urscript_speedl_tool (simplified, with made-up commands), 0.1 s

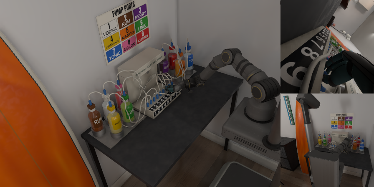R 71 984 1294, -86 18 48, -50 -19 -84, 7, tips 11 29 104, 21 49 105, 6 49 105. Base. Camera 1072, -7 62 78, 99 11 0

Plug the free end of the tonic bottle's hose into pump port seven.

speedl(in_tool([0.028, -0.020, 0.012, -0.02, 0.05, 0.15]), a=5)
rq_move(255)
set_thumb([0.000, 0.000, 0.000])
set_index([0.000, 0.000, 0.000])
set_middle([0.000, 0.000, 0.000])
set_base([0.000, 0.000, 0.00])
